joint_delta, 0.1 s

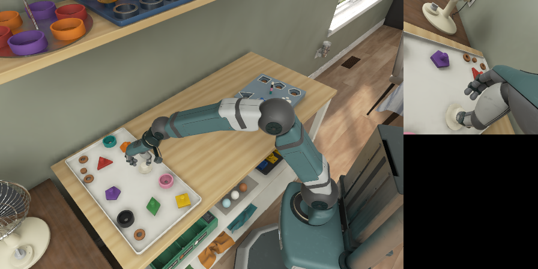R joints 3 28 89 25 -11, 698 -23 83, 2 -12 -99, 99 11 0, 35, tips 15 22 124, 24 71 125, 6 72 125. Torso joints 492. Base. Camera 315 545 898, 17 -67 -72, -97 -22 -2

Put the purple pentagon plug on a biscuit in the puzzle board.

R460555418526493501t500500500i500501500m499501500 B500500500
